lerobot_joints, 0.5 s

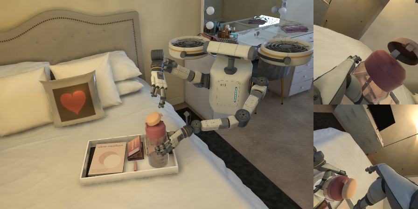R joints -43 136 73 57 112 -79 -35, 538 -295 1028, 25 -27 -93, 74 67 0, 96, tips 15 -12 123, 24 105 125, 6 106 125, -10 40 66, -22 39 60. L joints 68 -13 -80 54 0 -22 149, 554 -304 791, 12 -97 -22, -99 -12 0, 96, tips 15 36 106, 21 -130 107, 4 -130 108, -13 -131 104, -30 -123 86. Torso joints 322. Camera 1506 123 1631, -79 -34 -51, -36 93 -8
{"right_j1.pos": -42.7, "right_j2.pos": 136.4, "right_j3.pos": 72.7, "right_j4.pos": 57.2, "right_j5.pos": 111.6, "right_j6.pos": -79.5, "right_j7.pos": -35.3, "right_grip.pos": 100, "right_thumb_x.pos": 15.2, "right_thumb_y.pos": -12.2, "right_thumb_z.pos": 123.0, "right_index_x.pos": 23.7, "right_index_y.pos": 104.9, "right_index_z.pos": 124.6, "right_middle_x.pos": 6.2, "right_middle_y.pos": 106.2, "right_middle_z.pos": 124.9, "right_ring_x.pos": -9.7, "right_ring_y.pos": 40.1, "right_ring_z.pos": 66.3, "right_little_x.pos": -21.6, "right_little_y.pos": 39.5, "right_little_z.pos": 59.6, "left_j1.pos": 68.4, "left_j2.pos": -13.3, "left_j3.pos": -79.9, "left_j4.pos": 53.5, "left_j5.pos": 0.1, "left_j6.pos": -21.9, "left_j7.pos": 148.7, "left_grip.pos": 100, "left_thumb_x.pos": 15.2, "left_thumb_y.pos": 36.4, "left_thumb_z.pos": 105.6, "left_index_x.pos": 21.1, "left_index_y.pos": -129.8, "left_index_z.pos": 106.8, "left_middle_x.pos": 3.9, "left_middle_y.pos": -130.2, "left_middle_z.pos": 108.1, "left_ring_x.pos": -12.8, "left_ring_y.pos": -131.2, "left_ring_z.pos": 104.1, "left_little_x.pos": -30.2, "left_little_y.pos": -123.3, "left_little_z.pos": 85.6, "t1.pos": 322.1}

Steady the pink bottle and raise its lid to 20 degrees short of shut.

{"right_j1.pos": -42.6, "right_j2.pos": 136.4, "right_j3.pos": 72.7, "right_j4.pos": 57.2, "right_j5.pos": 111.6, "right_j6.pos": -79.5, "right_j7.pos": -35.3, "right_grip.pos": 100, "right_thumb_x.pos": 15.7, "right_thumb_y.pos": -11.6, "right_thumb_z.pos": 123.4, "right_index_x.pos": 24.0, "right_index_y.pos": 105.4, "right_index_z.pos": 124.3, "right_middle_x.pos": 6.2, "right_middle_y.pos": 106.0, "right_middle_z.pos": 124.9, "right_ring_x.pos": -9.7, "right_ring_y.pos": 40.2, "right_ring_z.pos": 66.4, "right_little_x.pos": -21.2, "right_little_y.pos": 39.5, "right_little_z.pos": 58.9, "left_j1.pos": 67.6, "left_j2.pos": -6.6, "left_j3.pos": -79.6, "left_j4.pos": 63.1, "left_j5.pos": 1.3, "left_j6.pos": -24.6, "left_j7.pos": 147.5, "left_grip.pos": 100, "left_thumb_x.pos": 15.3, "left_thumb_y.pos": 36.6, "left_thumb_z.pos": 105.5, "left_index_x.pos": 21.0, "left_index_y.pos": -130.3, "left_index_z.pos": 106.3, "left_middle_x.pos": 4.0, "left_middle_y.pos": -130.6, "left_middle_z.pos": 107.7, "left_ring_x.pos": -12.7, "left_ring_y.pos": -131.4, "left_ring_z.pos": 104.0, "left_little_x.pos": -30.8, "left_little_y.pos": -125.1, "left_little_z.pos": 83.1, "t1.pos": 322.1}
